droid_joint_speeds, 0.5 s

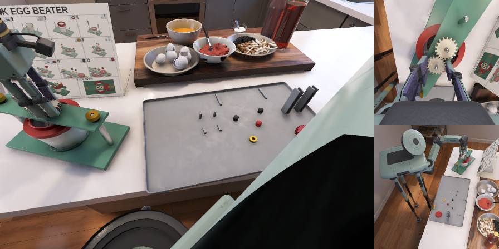R joints -59 111 63 102 63 110 63, 650 20 154, 1 1 -100, 90 -43 0, 38. Torso joints 613. Base. Head -40 50. Camera 214 -49 422, 49 -41 -77, -64 -76 0

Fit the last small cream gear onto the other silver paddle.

[0.00, 0.00, 0.00, 0.00, 0.00, 0.00, 0.00, 0.58, 0.000, 0.000, 0.000, 0.000, 0.00, 0.00]
